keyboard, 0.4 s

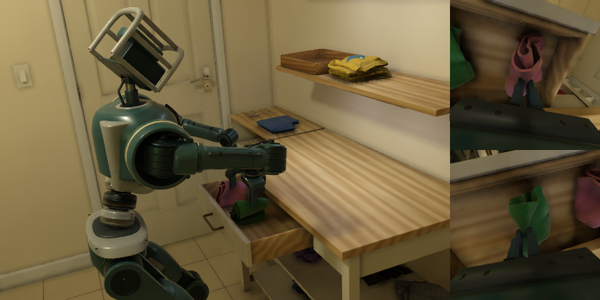R 30 763 1551, -6 98 17, -34 -18 92, 10. L -42 760 1740, -1 98 20, -32 -19 93, 8. Base. Camera 1524, -3 33 94, 100 9 0

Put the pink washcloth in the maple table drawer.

R> d6 f10 s19 i3 j1 x4 L> d7 f9 s17 i3 j1 x3
